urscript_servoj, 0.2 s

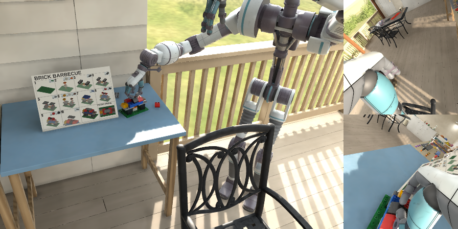R joints -12 48 26 105 45 -57 12, 492 -657 879, 5 -1 -100, 96 -27 5, 3, tips 24 39 134, 27 71 136, 9 54 93. L joints 126 15 -82 87 -102 94 -109, 683 -127 1478, 0 -1 -100, -100 0 0, 119, tips 21 14 152, 30 -130 154, 6 -130 154. Torso joints 552. Base. Camera 1707 310 1803, -72 -41 -56, -53 84 7
servoj([-0.2092, 0.8347, 0.4509, 1.8317, 0.7798, -1.0027, 0.2089]) # right
rq_move(248) # right
set_thumb([0.024, 0.039, 0.134]) # right
set_index([0.027, 0.071, 0.136]) # right
set_middle([0.009, 0.054, 0.093]) # right
servoj([2.1966, 0.2589, -1.4240, 1.5187, -1.7741, 1.6482, -1.9015]) # left
rq_move(0) # left
set_thumb([0.021, 0.014, 0.152]) # left
set_index([0.030, -0.130, 0.154]) # left
set_middle([0.006, -0.130, 0.154]) # left
set_torso([0.552])
set_base([0.000, 0.000, 0.0000])

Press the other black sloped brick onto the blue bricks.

servoj([-0.2034, 0.8224, 0.4357, 1.8220, 0.7624, -0.9822, 0.2066]) # right
rq_move(255) # right
set_thumb([0.024, 0.044, 0.134]) # right
set_index([0.028, 0.066, 0.136]) # right
servoj([2.1960, 0.2572, -1.4250, 1.5161, -1.7750, 1.6477, -1.9028]) # left
